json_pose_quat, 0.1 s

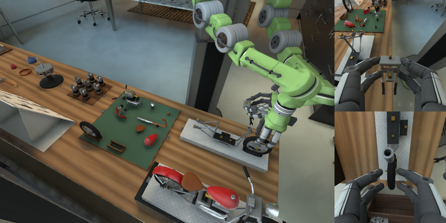R 628 56 131, 10 -3 -99, -91 41 -10, 30, tips 18 -23 146, 18 23 147, -18 23 147, -18 -23 146. L 457 59 133, -34 -70 -63, -90 43 1, 38, tips 18 27 146, 18 -28 146, -18 -26 146, -18 26 146. Base. Camera 989 -327 689, -66 1 -75, -1 100 2
{"right": {"position": [0.628, 0.056, 0.131], "rotation": [0.032, -0.544, 0.838, -0.040], "gripper": 0.030, "thumb": [0.018, -0.023, 0.146], "index": [0.018, 0.023, 0.147], "middle": [-0.018, 0.023, 0.147], "ring": [-0.018, -0.023, 0.146]}, "left": {"position": [0.457, 0.059, 0.133], "rotation": [0.367, 0.485, -0.761, 0.226], "gripper": 0.038, "thumb": [0.018, 0.027, 0.146], "index": [0.018, -0.028, 0.146], "middle": [-0.018, -0.026, 0.146], "ring": [-0.018, 0.026, 0.146]}, "base": [0.000, 0.000, 0.000]}

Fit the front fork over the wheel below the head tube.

{"right": {"position": [0.621, 0.041, 0.150], "rotation": [0.041, -0.543, 0.838, -0.039], "gripper": 0.049, "thumb": [0.018, -0.033, 0.147], "index": [0.018, 0.033, 0.147], "middle": [-0.018, 0.033, 0.147], "ring": [-0.018, -0.033, 0.146]}, "left": {"position": [0.457, 0.060, 0.133], "rotation": [0.366, 0.485, -0.761, 0.226], "gripper": 0.024, "thumb": [0.018, 0.014, 0.142], "index": [0.018, -0.009, 0.141], "middle": [-0.018, -0.010, 0.141], "ring": [-0.018, 0.009, 0.141]}}
